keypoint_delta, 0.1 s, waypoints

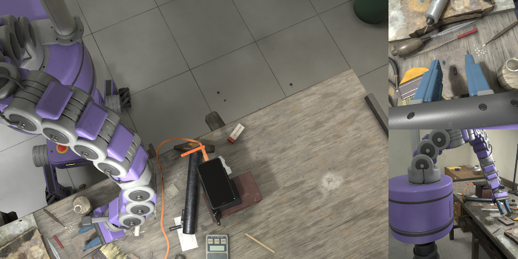R -281 1380 83, -65 69 -32, -43 0 90, 36. Base. Camera 1448, 2 96 28, 100 -2 0

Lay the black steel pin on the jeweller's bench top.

R492528495493501515508500484 B500500500
